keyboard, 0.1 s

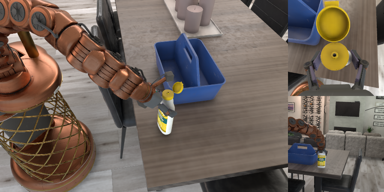R 88 597 499, 63 74 23, 34 0 -94, 78. Camera 753, 0 74 67, 100 0 0

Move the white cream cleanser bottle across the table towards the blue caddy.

> a1 f4 w1 x10
